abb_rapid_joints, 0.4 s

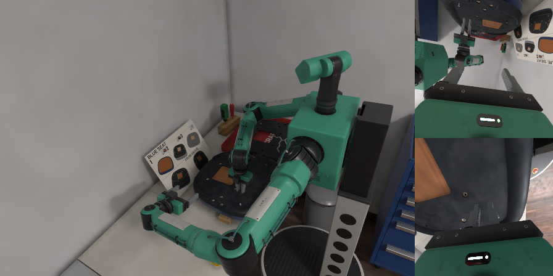R joints 75 -3 -98 104 72 -87 22, 365 149 858, 2 0 -100, -100 7 -2, 19. L joints 47 86 -60 94 163 -80 -101, 474 424 1038, 0 -96 -26, 100 0 0, 90. Torso joints 643. Base. Camera -120 1047 1877, 49 -67 -56, -84 -53 -10
T_ROB_R: MoveAbsJ [74.8,-2.8,-98.1,103.6,72.2,-87.1,22.4], vmax, fine, tool0;
T_ROB_R: g_MoveTo 18.9;
T_ROB_L: MoveAbsJ [46.8,85.9,-59.7,93.5,162.6,-79.8,-100.8], vmax, fine, tool0;
T_ROB_L: g_MoveTo 89.6;
Set_torso [642.5];
Set_base [0.0,0.0,0.0];

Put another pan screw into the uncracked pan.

T_ROB_R: MoveAbsJ [75.7,11.4,-97.6,111.0,71.9,-85.8,21.6], vmax, fine, tool0;
T_ROB_L: MoveAbsJ [46.8,85.9,-59.7,93.5,162.6,-79.9,-100.9], vmax, fine, tool0;
Set_base [0.1,-0.1,0.0];
